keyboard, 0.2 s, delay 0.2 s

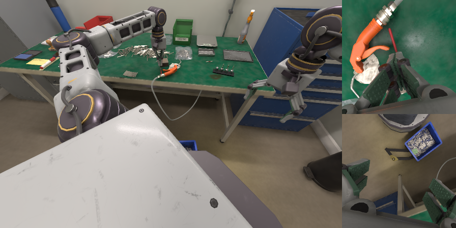R 320 317 285, 0 100 0, -60 0 80, 112. L -71 410 751, 0 100 1, -99 0 -15, 0. Camera 465, 0 78 62, 100 0 0

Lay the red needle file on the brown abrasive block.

L> f8 s1 z16
